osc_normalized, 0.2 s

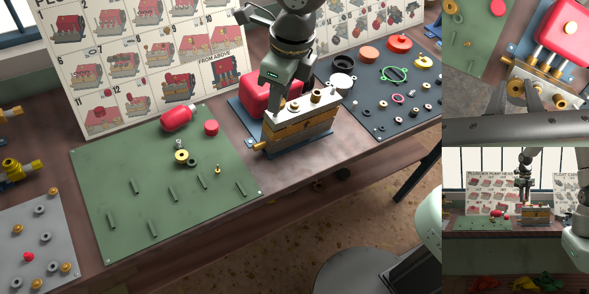R 280 -355 144, 0 0 -100, -84 -54 0, 26. Camera 587 5 621, -28 -53 -80, -89 45 1

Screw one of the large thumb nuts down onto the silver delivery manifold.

[0.000, -0.001, -0.029, 0.000, 0.000, 0.000, 0.68]
